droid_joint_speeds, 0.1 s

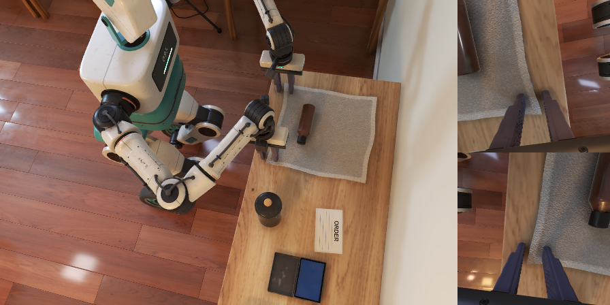R joints 90 41 -78 97 89 -100 150, 491 -200 14, 6 0 -100, 100 -7 6, 30. L joints 118 13 -118 83 118 -73 146, 504 51 14, 5 -1 -100, -100 7 -5, 30. Torso joints 178. Base. Camera 628 -718 1207, -20 39 -90, 97 20 -13

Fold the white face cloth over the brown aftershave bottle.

[0.00, 0.00, 0.00, 0.00, 0.00, 0.00, 0.00, 1.00, 0.00, 0.00, 0.00, 0.00, 0.00, 0.00, 0.00, 1.00, 0.000, 0.000, 0.000, 0.00]
